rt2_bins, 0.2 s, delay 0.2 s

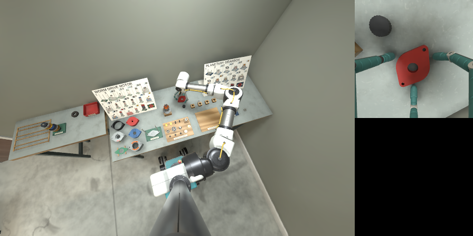R 625 -257 12, 0 0 -100, 95 32 0, 84, tips 0 -49 199, 42 24 200, -42 24 199. Base. Camera 87 -27 1013, 34 -12 -93, -33 -94 0

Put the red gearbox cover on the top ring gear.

0 128 128 128 128 128 128 142 128 133 128 124 126 128 132 126 128 128 128 128
